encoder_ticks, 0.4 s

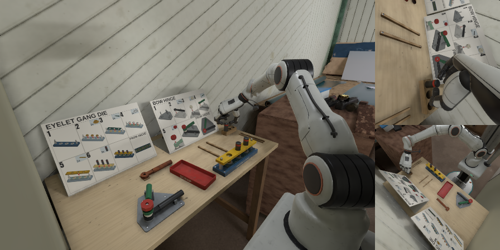R joints 47 53 61 28 69 -141, 678 -468 67, 26 -24 -94, 70 72 1, 18, tips 24 39 154, 24 95 156, 9 62 105, -14 57 94, -31 55 85. Torso joints 510. Base. Camera 52 484 546, 66 -64 -39, -71 -71 -2
2588,2646,2737,2363,2832,439,18,24,39,154,24,95,156,9,62,105,-14,57,94,-31,55,85,510,0,0,2048

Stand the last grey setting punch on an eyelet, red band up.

2588,2649,2752,2382,2807,431,12,24,41,154,24,93,156,9,62,105,-14,57,94,-30,55,85,510,0,0,2048
